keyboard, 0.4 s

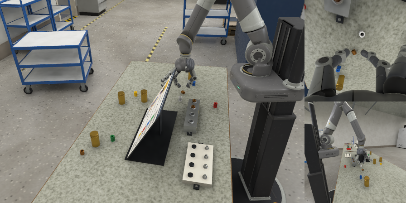R 176 766 1397, 0 100 0, -100 0 1, 31, tips 0 -28 176, 30 125 157, 0 26 178, -30 125 157. Base. Camera 854, -1 54 84, 100 2 0

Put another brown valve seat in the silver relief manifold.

> d4 f9 w23 q15
